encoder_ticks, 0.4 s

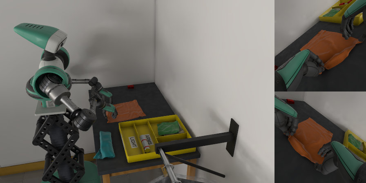R joints 53 47 -90 127 16 -65 83, 348 -27 40, -4 16 -99, 98 21 0, 31, tips 15 24 124, 21 70 125, 4 69 125, -12 70 122, -27 71 109. L joints -13 36 -18 129 21 -62 25, 355 143 26, -3 -15 -99, -97 24 0, 0, tips 15 -42 125, 21 -54 126, 3 -49 126, -13 -47 121, -28 -49 109. Torso joints 345. Base. Camera 246 -1619 1069, 17 87 -47, 98 -20 -3
2646,2579,1019,3488,2229,1307,2993,31,15,24,124,21,70,125,4,69,125,-12,70,122,-27,71,109,1903,2461,1845,3515,2291,1342,2334,0,15,-42,125,21,-54,126,3,-49,126,-13,-47,121,-28,-49,109,345,0,0,2048

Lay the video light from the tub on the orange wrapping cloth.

2672,2610,1050,3542,2255,1251,2988,55,15,11,124,21,83,125,4,83,125,-13,83,122,-27,84,109,1904,2461,1845,3515,2291,1341,2334,0,17,-64,116,20,-43,121,4,-42,123,-13,-46,121,-28,-49,109,345,0,0,2048
